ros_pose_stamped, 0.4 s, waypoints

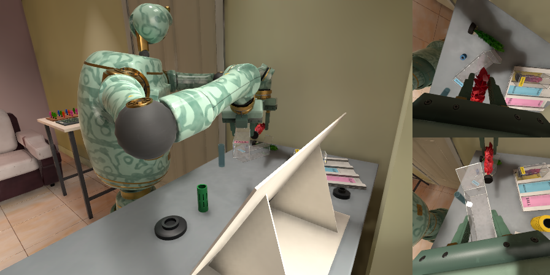R 431 -178 979, 12 60 -79, 98 -20 0, 44. L 549 54 929, -2 -4 -100, 90 -44 0, 30. Base. Camera 318 -856 1178, -1 95 -30, 100 -1 -4
right_pose: {position: {x: 0.4306, y: -0.1775, z: 0.9791}, orientation: {x: -0.732, y: -0.600, z: -0.252, w: 0.204}}
right_gripper: {position: 0.0438}
left_pose: {position: {x: 0.5486, y: 0.0543, z: 0.9292}, orientation: {x: 0.848, y: 0.530, z: -0.016, w: 0.011}}
left_gripper: {position: 0.0304}
base: {forward: 0.0000, left: 0.0000, turn_left: 0.000}

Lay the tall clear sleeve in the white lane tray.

right_pose: {position: {x: 0.4395, y: -0.1816, z: 0.9394}, orientation: {x: -0.806, y: -0.523, z: -0.233, w: 0.150}}
right_gripper: {position: 0.0410}
left_pose: {position: {x: 0.5333, y: 0.0175, z: 0.9307}, orientation: {x: 0.841, y: 0.541, z: -0.016, w: 0.011}}
left_gripper: {position: 0.0284}
base: {forward: 0.0002, left: 0.0001, turn_left: 0.001}
